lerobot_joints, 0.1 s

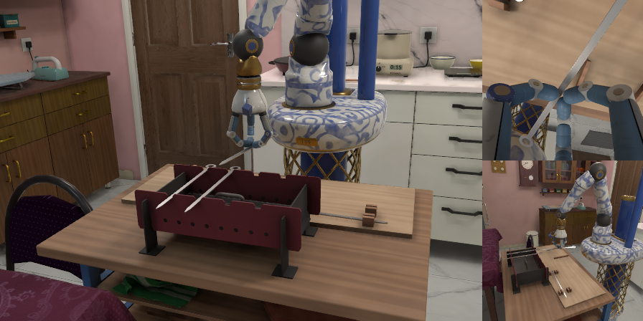R joints -33 27 -52 136 41 33 50, 364 -72 127, 1 0 -100, -22 -98 0, 5, tips 0 -15 133, 8 5 131, -5 5 132. Torso joints 584. Base. Camera 1452 349 482, -88 -36 -32, -37 93 -4
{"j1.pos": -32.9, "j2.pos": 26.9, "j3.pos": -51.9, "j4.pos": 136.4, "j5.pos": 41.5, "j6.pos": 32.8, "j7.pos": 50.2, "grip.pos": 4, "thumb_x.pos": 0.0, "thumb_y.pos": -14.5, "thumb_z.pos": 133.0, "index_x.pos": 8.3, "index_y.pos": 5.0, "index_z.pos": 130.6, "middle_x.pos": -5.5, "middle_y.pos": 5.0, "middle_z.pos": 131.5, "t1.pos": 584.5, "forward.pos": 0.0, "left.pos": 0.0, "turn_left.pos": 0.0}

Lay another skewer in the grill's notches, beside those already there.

{"j1.pos": -40.3, "j2.pos": 25.4, "j3.pos": -58.3, "j4.pos": 127.9, "j5.pos": 32.4, "j6.pos": 43.0, "j7.pos": 59.5, "grip.pos": 0, "thumb_x.pos": 0.0, "thumb_y.pos": -11.5, "thumb_z.pos": 130.9, "index_x.pos": 7.4, "index_y.pos": 4.4, "index_z.pos": 130.1, "middle_x.pos": -3.0, "middle_y.pos": 2.3, "middle_z.pos": 129.6, "t1.pos": 584.3, "forward.pos": 0.0, "left.pos": 0.0, "turn_left.pos": 0.0}
